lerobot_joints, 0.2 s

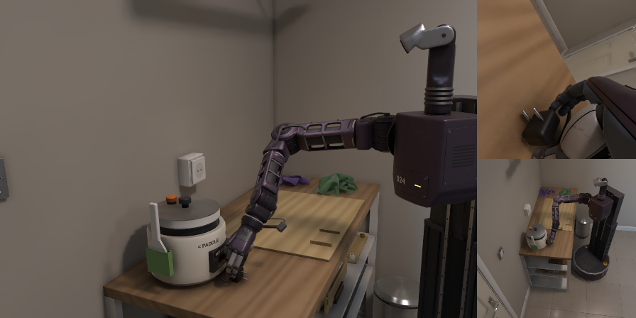R joints 85 48 -119 99 -143 30 -144, 540 -175 36, 22 -22 -95, 70 72 0, 52, tips 13 7 104, 20 72 105, 6 72 105, -8 33 55, -18 32 50. Torso joints 692. Base. Camera 849 825 588, -30 -93 -22, -95 31 -3
{"j1.pos": 85.2, "j2.pos": 48.3, "j3.pos": -119.2, "j4.pos": 99.4, "j5.pos": -142.9, "j6.pos": 29.6, "j7.pos": -144.4, "grip.pos": 65, "thumb_x.pos": 12.9, "thumb_y.pos": 6.5, "thumb_z.pos": 104.0, "index_x.pos": 19.6, "index_y.pos": 71.5, "index_z.pos": 105.5, "middle_x.pos": 5.7, "middle_y.pos": 71.7, "middle_z.pos": 105.0, "ring_x.pos": -8.4, "ring_y.pos": 33.4, "ring_z.pos": 55.4, "little_x.pos": -18.0, "little_y.pos": 32.4, "little_z.pos": 50.0, "t1.pos": 692.3, "forward.pos": 0.0, "left.pos": 0.0, "turn_left.pos": 0.0}

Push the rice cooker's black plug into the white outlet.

{"j1.pos": 85.2, "j2.pos": 48.3, "j3.pos": -119.2, "j4.pos": 99.5, "j5.pos": -142.9, "j6.pos": 29.6, "j7.pos": -144.4, "grip.pos": 56, "thumb_x.pos": 12.9, "thumb_y.pos": 12.5, "thumb_z.pos": 104.0, "index_x.pos": 19.6, "index_y.pos": 67.5, "index_z.pos": 104.5, "middle_x.pos": 5.7, "middle_y.pos": 66.7, "middle_z.pos": 105.0, "ring_x.pos": -8.4, "ring_y.pos": 33.5, "ring_z.pos": 55.5, "little_x.pos": -17.8, "little_y.pos": 32.4, "little_z.pos": 50.1, "t1.pos": 692.3, "forward.pos": 0.0, "left.pos": -0.3, "turn_left.pos": 0.0}
